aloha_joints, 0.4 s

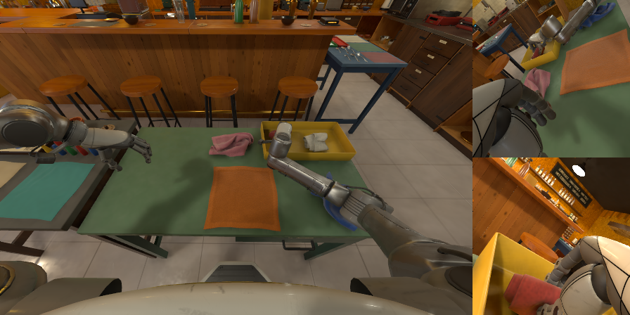R joints 34 31 -50 86 -23 -69 86, 766 -235 844, 49 -20 -85, 79 -31 53, 12, tips 16 34 135, 24 62 135, 6 63 135, -12 60 131. L joints 47 106 -55 138 107 -37 -20, 451 341 1002, 0 0 -100, -50 87 0, 71, tips 12 -8 134, 25 -94 136, 6 -95 135, -12 -95 131. Torso joints 720. Base. Head 0 50. Camera 132 1 1414, 64 0 -77, 0 -100 0
[0.823, 1.844, -0.958, 2.407, 1.876, -0.647, -0.355, 0.68, 0.012, -0.008, 0.134, 0.025, -0.094, 0.136, 0.006, -0.095, 0.135, -0.012, -0.095, 0.131, 0.599, 0.538, -0.869, 1.493, -0.407, -1.204, 1.505, 0.12, 0.016, 0.034, 0.135, 0.024, 0.062, 0.135, 0.006, 0.063, 0.135, -0.012, 0.060, 0.131, 0.720, 0.000, 0.000, 0.000, -0.002, 0.871]

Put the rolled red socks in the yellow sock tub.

[0.823, 1.843, -0.958, 2.407, 1.876, -0.648, -0.354, 0.68, 0.011, -0.008, 0.134, 0.025, -0.095, 0.135, 0.006, -0.094, 0.135, -0.012, -0.095, 0.131, 0.592, 0.535, -0.862, 1.505, -0.362, -1.212, 1.481, 0.00, 0.018, 0.054, 0.129, 0.023, 0.051, 0.132, 0.006, 0.056, 0.133, -0.011, 0.058, 0.130, 0.720, 0.000, 0.000, 0.000, -0.001, 0.871]
